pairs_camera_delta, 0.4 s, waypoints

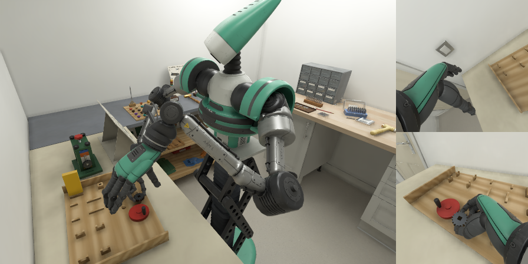R -263 284 995, 44 90 -3, -71 33 -62, 22, tips 15 21 124, 16 71 125, 6 44 67, -10 40 59, -21 40 54. L -155 147 551, -1 87 48, 83 -26 49, 96, tips 15 12 123, 21 -106 124, 4 -106 125, -13 -107 122, -28 -104 102. Base. Camera 1631, 2 -88 -48

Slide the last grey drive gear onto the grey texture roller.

R: position x=+0 y=-25 z=-14 rotation rx=-0.1 ry=+0.0 rz=+0.0 grip=-15 thumb thumb_x=+3 thumb_y=+24 thumb_z=-6 index index_x=+3 index_y=-23 index_z=-7 middle middle_x=+0 middle_y=+1 middle_z=-4 ring ring_x=-1 ring_y=+2 ring_z=-3 little little_x=+0 little_y=+1 little_z=-3 | L: position x=+0 y=+0 z=+0 | base forward=+0 left=+0 turn_left=+0.0
